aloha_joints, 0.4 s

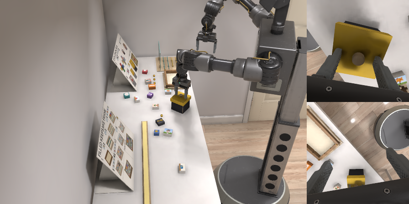R joints 120 38 -116 125 -72 16 -90, 441 -261 312, -1 0 -100, -99 11 1, 102. L joints 87 -5 -114 68 -67 5 57, 541 2 107, 0 1 -100, 95 -31 0, 60. Torso joints 829. Base. Camera 182 1648 1321, 25 -76 -60, -95 -30 -2
[1.514, -0.095, -1.983, 1.194, -1.177, 0.092, 0.999, 0.55, 2.093, 0.664, -2.024, 2.180, -1.248, 0.274, -1.570, 0.93, 0.829, 0.000, 0.000, 0.000]

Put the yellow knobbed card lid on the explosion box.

[1.605, -0.094, -1.953, 1.139, -1.239, 0.188, 0.937, 0.55, 2.093, 0.665, -2.025, 2.179, -1.248, 0.274, -1.571, 0.93, 0.829, 0.000, 0.000, 0.000]
